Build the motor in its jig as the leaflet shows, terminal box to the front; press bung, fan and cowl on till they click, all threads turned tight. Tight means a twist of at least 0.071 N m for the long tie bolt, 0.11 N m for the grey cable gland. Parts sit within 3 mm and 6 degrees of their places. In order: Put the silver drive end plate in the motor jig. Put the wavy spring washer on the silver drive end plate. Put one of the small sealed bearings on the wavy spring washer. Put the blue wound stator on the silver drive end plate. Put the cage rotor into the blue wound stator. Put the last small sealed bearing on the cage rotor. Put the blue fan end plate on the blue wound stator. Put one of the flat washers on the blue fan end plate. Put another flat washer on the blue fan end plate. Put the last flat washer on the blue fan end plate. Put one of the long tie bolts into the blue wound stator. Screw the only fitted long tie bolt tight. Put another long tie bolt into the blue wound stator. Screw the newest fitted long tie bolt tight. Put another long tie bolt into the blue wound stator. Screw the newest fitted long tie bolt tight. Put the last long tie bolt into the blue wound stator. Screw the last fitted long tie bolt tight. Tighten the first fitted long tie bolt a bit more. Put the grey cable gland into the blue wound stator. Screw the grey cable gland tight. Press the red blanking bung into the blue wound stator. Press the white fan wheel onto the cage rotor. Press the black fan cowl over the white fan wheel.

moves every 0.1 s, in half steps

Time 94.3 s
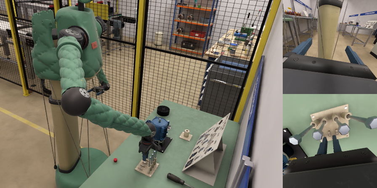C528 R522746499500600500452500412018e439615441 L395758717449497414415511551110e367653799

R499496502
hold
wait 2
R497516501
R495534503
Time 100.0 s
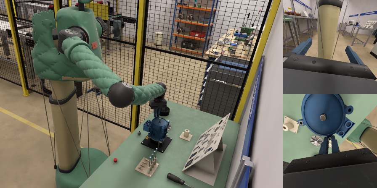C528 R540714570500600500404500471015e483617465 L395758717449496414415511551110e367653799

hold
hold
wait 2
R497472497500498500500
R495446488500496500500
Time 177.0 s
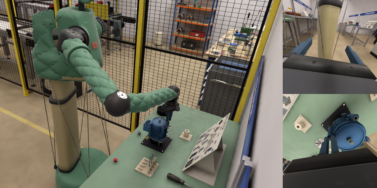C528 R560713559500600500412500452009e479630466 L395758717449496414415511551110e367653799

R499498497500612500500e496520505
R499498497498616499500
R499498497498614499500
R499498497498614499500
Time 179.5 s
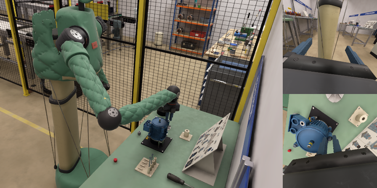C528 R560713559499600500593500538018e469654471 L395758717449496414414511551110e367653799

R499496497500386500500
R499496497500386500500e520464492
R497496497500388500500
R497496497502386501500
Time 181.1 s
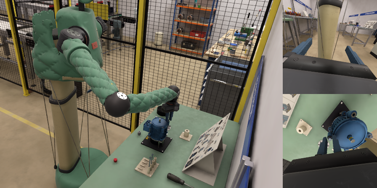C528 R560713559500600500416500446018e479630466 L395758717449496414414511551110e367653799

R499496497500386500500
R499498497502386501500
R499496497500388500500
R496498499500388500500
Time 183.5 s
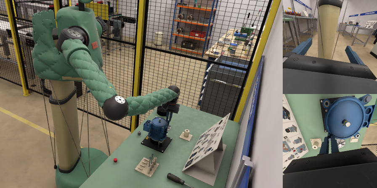C528 R560713559500600500410500544009e476636467 L395758717449496414415511551110e367653799

R498496499500612500500
R498496499500612500500
R498496499500612500500
R499496497500614500500
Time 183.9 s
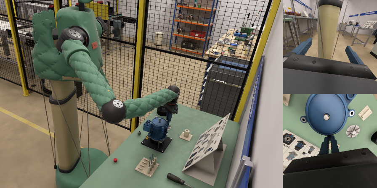C528 R560713559499600500471500596009e474642468 L395758717449496414415511551110e367653799

R499496497500614500500
R499496497498614499500e494526511
R499496497498616499500
R499496497500614500500
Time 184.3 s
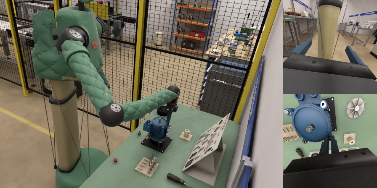C528 R560713559499600500551501586009e472648469 L395758717449496414414511551110e367653799

R499496497501618498500
R499496497498616499500
R499496497498612499500e493532515
R499498497500576500500
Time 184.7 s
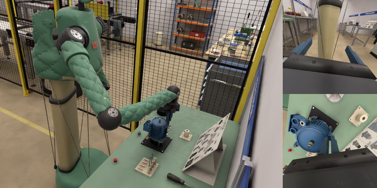C528 R560713559499600500598501518009e469655472 L395758717449496414414511551110e367653799

R499498497500532500500
hold
hold
R499498497501498498510
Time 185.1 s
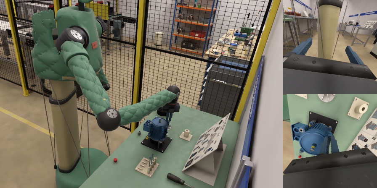C528 R560713559499600500600501504009e468657472 L395758717449496414415511551110e367653799

R499496497501490498509
R497496497500450500500
R496498499500408500500
R496498499500388500500
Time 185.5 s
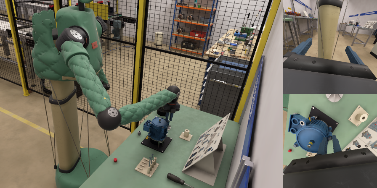C528 R560713559499600500593500537018e469654471 L395758717449496414415511551110e367653799

R498496499500384500500e520462492
R496496499500386500500
R498496499500384500500
R496498499500386500500
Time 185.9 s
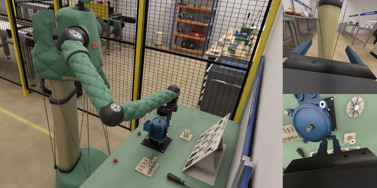C528 R560713559499600499534501594018e472646469 L395758717449496414414511551110e367653799

R499496497502388501500
R497496497502388501500
R497496497500386500500
R496498499500386500500e516468497
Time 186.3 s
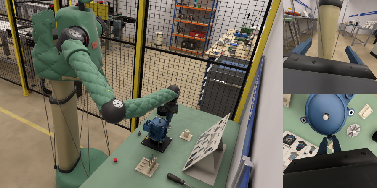C528 R560712559500600499454501589018e475641468 L395758717449496414415511551110e367653799

R498498499502386501500
R498498499502388501500
R498496499502388501500
R499496497500384500500
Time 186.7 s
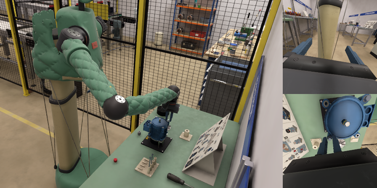C528 R560713559500600500403500525018e477635467 L395758717449496414415511551110e367653799

R499496497501388498500
R496498499500386500500
R498496499502388501500e516476503
R498498499502388501500
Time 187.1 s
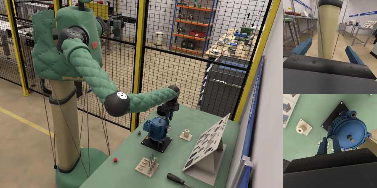C528 R560712559500600500416500446018e479630466 L395758717449496414415511551110e367653799

R499498497500386500500
R497498497500386500500
R499496497500388500500
R496496499500386500500e517474506
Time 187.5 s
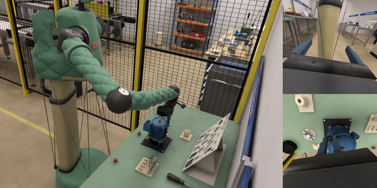C528 R560713559500600500483500402018e480625466 L395758717449496414415511551110e367653799

R498496499500384500500
R498498499500394500500
R498498499500428500500
R496498499500472500482
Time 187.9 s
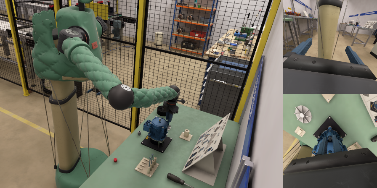C528 R560713559500600500552500415018e482621466 L395758717449496414415511551110e367653799

hold
R497498497500504500500
R497498497500542500500
R497498497500586500500
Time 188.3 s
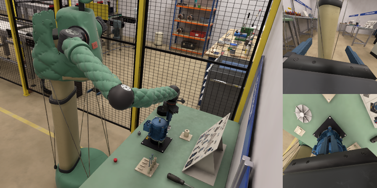C528 R560712559500600500544500410009e482621466 L395758717449496414415511551110e367653799

R499498497500610500500
R499498497500616500500e497520503
R499498497500614500500
R499498497500614500500
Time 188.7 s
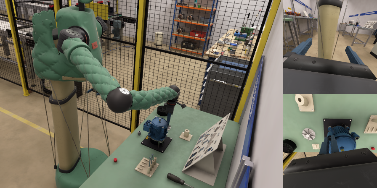C528 R560712559500600500464500407009e480625466 L395758717449496414415511551110e367653799

R499498497500612500500
R499498497501612498500
R499498497501612498500
R499498497500614500500e496520505
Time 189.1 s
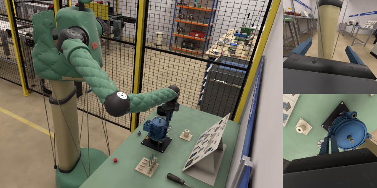C528 R560713559500600500407500462009e478631466 L395758717449496414415511551110e367653799

R499498497500614500500
R498498499498612499500
R499498497498616499500
R499498497500612500500
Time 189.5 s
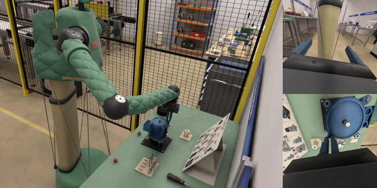C528 R560713559500600500410500543009e477636467 L395758717449496414414511551110e367653799

R499498497501614498500
R499498497499614497500
R499498497498612499500e496522507
R498498499500612500500
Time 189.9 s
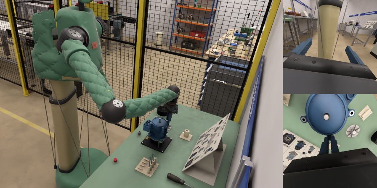C528 R560713559500600500470500595009e474641468 L395758717449496414415511551110e367653799

R499498497500616500500
R499498497500612500500
R499498497498612499500
R499498497498614499500
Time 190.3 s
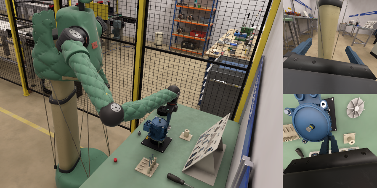C528 R560713559499600500551500586009e472648469 L395758717449496414414511551110e367653799

R499498497500614500500
R499498497500614500500
R499498497498614499500e492530512
R499498497498580499500
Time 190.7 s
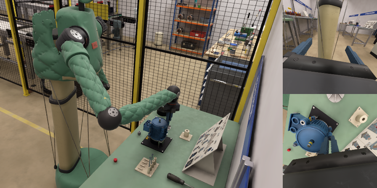C528 R560713559499600500598501520009e469655471 L395758717449496414414511551110e367653799

R498498499500536500500
hold
hold
R497498497501498498510
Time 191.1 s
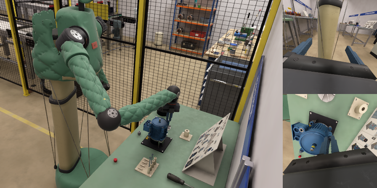C528 R560713559499600500600501504009e469656472 L395758717449496414415511551110e367653799

R497498497501490498509
R497498497500452500500
R498496499500410500500
R498496499500390500500
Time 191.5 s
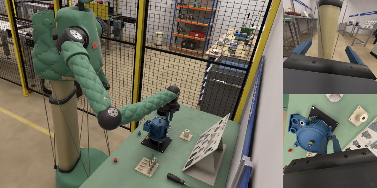C528 R560713559500600500593500537018e470653471 L395758717449496414415511551110e367653799

R498498499500386500500
R498496499500386500500
R496496499500388500500e517466493
R497496497502386501500
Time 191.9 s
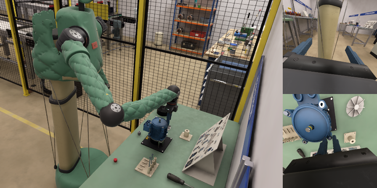C528 R560713559500600499535501594018e473646469 L395758717449496414415511551110e367653799

R499496497502384501500
R499498497500386500500
R498496499500388500500
R496498499502386501500
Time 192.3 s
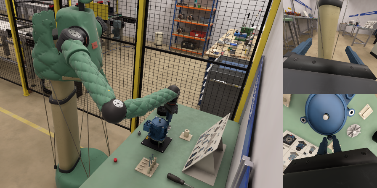C528 R560713559500600499454501589018e475640467 L395758717449496414415511551110e367653799

R498496499502388501500e513472498
R497498497500384500500
R499496497500386500500
R496498499502388501500
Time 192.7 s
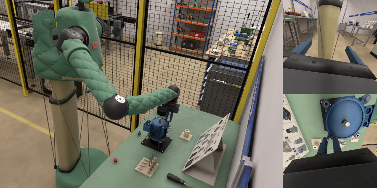C528 R560713559500600499403500526018e477635467 L395758717449496414414511551110e367653799

R498496499502386501500
R498498499500386500500e515472501
R498496499500386500500
R498498499502388501500
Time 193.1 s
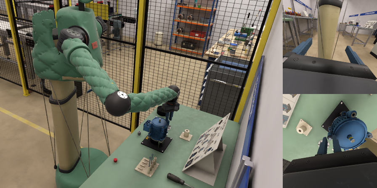C528 R560712559500600499416500446018e479629466 L395758717449496414414511551110e367653799

R497498497502386501500
R499496497500388500500
R498496499500388500500
R496498499500386500500e515476505
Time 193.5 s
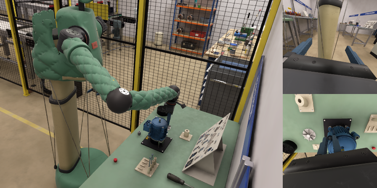C528 R560712559500600500483500401018e481625466 L395758717449496414414511551110e367653799

R499498497500386500500
R498498499500392500500
R498498499500426500500
R496498499500470500482
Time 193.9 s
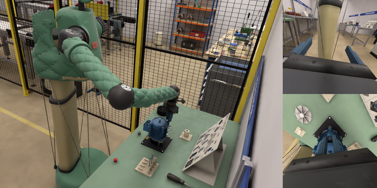C528 R560713559500600500552500415018e482621466 L395758717449496414415511551110e367653799

hold
R497496497502504501500
R499496497500542500500
R499496497500586500500
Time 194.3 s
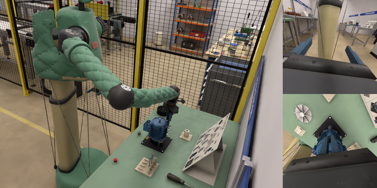C528 R560713559500600500544500410009e482621466 L395758717449496414414511551110e367653799

R498496499500608500500
R499496497501614498500e497520503
R499496497501614498500
R499496497500614500500
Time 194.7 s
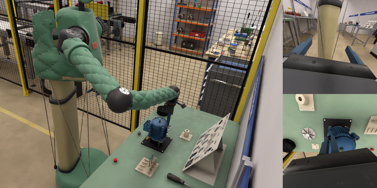C528 R560713559500600500467500406009e480625466 L395758717449496414415511551110e367653799

R499496497500614500500
R499498497500612500500
R499496497498614499500
R499496497498614499500e496520505
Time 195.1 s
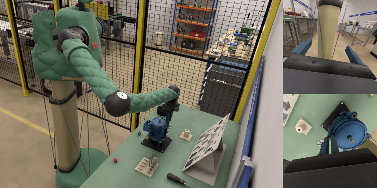C528 R560713559500600500408500462009e478631466 L395758717449496414415511551110e367653799

R499496497501612498500
R499498497501614498500
R499498497498612499500
R499498497498614499500
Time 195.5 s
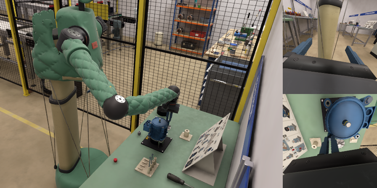C528 R560713559500600500409500541009e476636467 L395758717449496414414511551110e367653799

R498498499500614500500e496524507
R499496497501614498500
R499496497499610497500
R499498497498614499500
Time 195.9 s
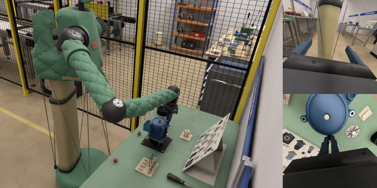C528 R560713559500600500469500595009e474641467 L395758717449496414415511551110e367653799

R498498499500612500500
R498498499500610500500
R497498497500592500500
R497498497501570498500e498514506
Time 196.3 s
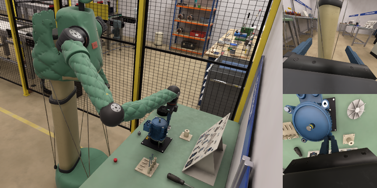C528 R560713559499600500544500590009e472647469 L395758717449496414415511551110e367653799

R499496497500558500500
R498496499500556500500
R498496499500556500500
R498496499498556499500
